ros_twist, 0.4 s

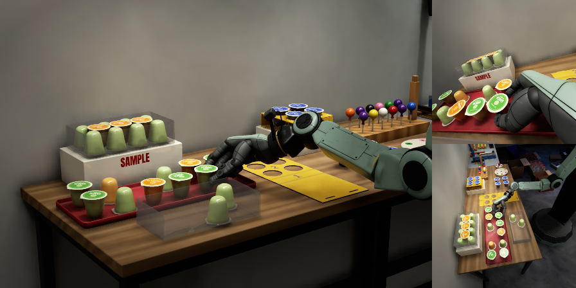R 759 -165 42, 50 65 -58, 79 -61 0, 19, tips 20 29 148, 20 84 150, 8 52 84, -14 49 75. Camera 9 1258 588, 44 -85 -28, -89 -46 -1

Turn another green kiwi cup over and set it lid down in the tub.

twist: {linear: {x: -0.056, y: 0.000, z: 0.099}, angular: {x: -0.60, y: 0.25, z: 0.20}}
gripper: {position: 0.004}
thumb: {thumb_x: 0.000, thumb_y: 0.000, thumb_z: 0.000}
index: {index_x: -0.001, index_y: -0.002, index_z: -0.001}
middle: {middle_x: 0.000, middle_y: 0.000, middle_z: -0.012}
ring: {ring_x: 0.000, ring_y: 0.003, ring_z: -0.010}
